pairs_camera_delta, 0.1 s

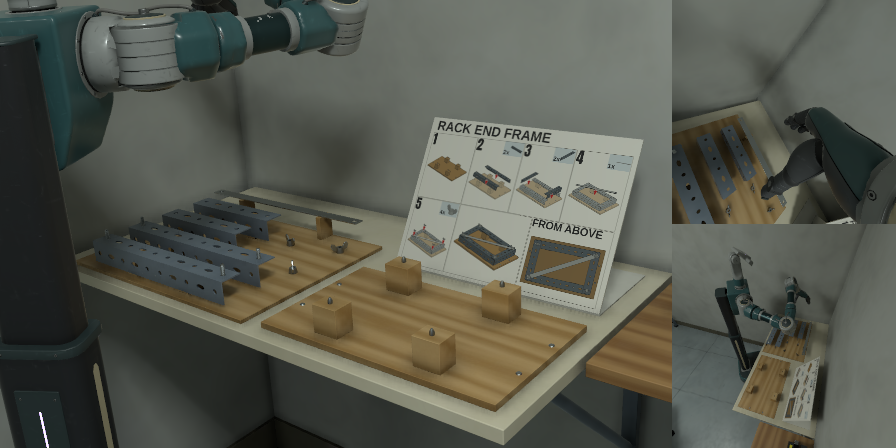R -250 -349 1673, 7 94 34, 15 -35 93, 96, tips 15 -12 123, 21 106 124, 4 106 125, -13 107 122, -28 104 102. Base. Camera 633, -7 -94 -34

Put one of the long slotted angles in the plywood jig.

position x=+0 y=+0 z=+0 rotation rx=+0.0 ry=+0.0 rz=-0.1 | base forward=+0 left=+0 turn_left=+0.0
